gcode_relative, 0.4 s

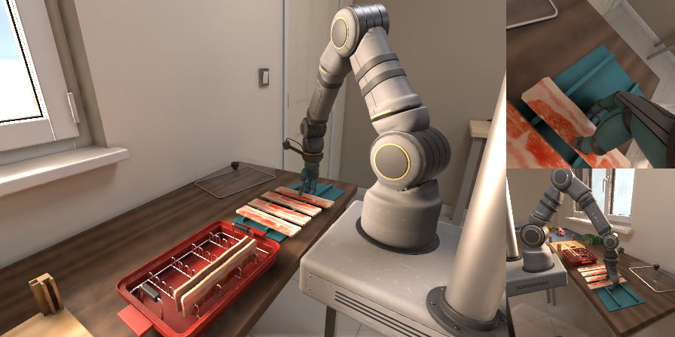R 358 -172 28, 2 57 -82, -2 -82 -57, 29, tips 13 17 105, 18 59 105, 4 59 105. Base. Camera -16 537 410, 60 -73 -34, -78 -62 -3

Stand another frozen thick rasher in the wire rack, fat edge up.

G91 G1 X-0.6 Y3.7 Z18.0 A0.0 B0.0 C0.0 S15.2
M100 (thumb) 0.1 5.5 0.1
M100 (index) 0.0 -5.7 0.1
M100 (middle) 0.0 -5.2 -0.1
